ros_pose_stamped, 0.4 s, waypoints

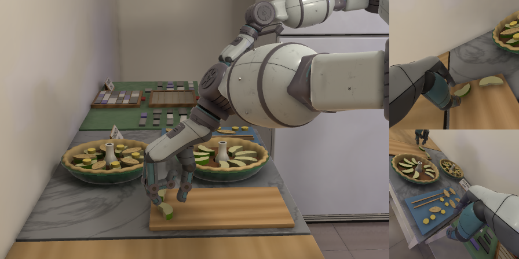R 595 -528 144, 0 0 -100, 87 49 0, 27, tips 21 25 153, 22 91 155, 9 55 93. L 819 113 61, -1 0 -100, -96 -28 1, 17, tips 21 -32 154, 23 -84 154, 9 -54 93. Camera 825 1078 513, -6 -95 -30, -100 6 0
right_pose: {position: {x: 0.5947, y: -0.5285, z: 0.1440}, orientation: {x: -0.505, y: -0.863, z: 0.001, w: 0.002}}
right_gripper: {position: 0.0271}
right_thumb: {thumb_x: 0.0213, thumb_y: 0.0254, thumb_z: 0.1532}
right_index: {index_x: 0.0217, index_y: 0.0911, index_z: 0.1548}
right_middle: {middle_x: 0.0088, middle_y: 0.0546, middle_z: 0.0926}
left_pose: {position: {x: 0.8186, y: 0.1129, z: 0.0608}, orientation: {x: 0.801, y: -0.599, z: -0.003, w: 0.003}}
left_gripper: {position: 0.0169}
left_thumb: {thumb_x: 0.0209, thumb_y: -0.0319, thumb_z: 0.1536}
left_index: {index_x: 0.0226, index_y: -0.0843, index_z: 0.1544}
left_middle: {middle_x: 0.0086, middle_y: -0.0540, middle_z: 0.0927}

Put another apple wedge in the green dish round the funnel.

right_pose: {position: {x: 0.5947, y: -0.5285, z: 0.1439}, orientation: {x: -0.505, y: -0.863, z: 0.001, w: 0.002}}
right_gripper: {position: 0.0269}
right_thumb: {thumb_x: 0.0214, thumb_y: 0.0255, thumb_z: 0.1532}
right_index: {index_x: 0.0216, index_y: 0.0909, index_z: 0.1548}
right_middle: {middle_x: 0.0088, middle_y: 0.0546, middle_z: 0.0927}
left_pose: {position: {x: 0.8218, y: 0.1107, z: 0.0310}, orientation: {x: 0.788, y: -0.615, z: -0.001, w: -0.001}}
left_gripper: {position: 0.0168}
left_thumb: {thumb_x: 0.0210, thumb_y: -0.0319, thumb_z: 0.1536}
left_index: {index_x: 0.0225, index_y: -0.0846, index_z: 0.1539}
left_middle: {middle_x: 0.0083, middle_y: -0.0538, middle_z: 0.0928}
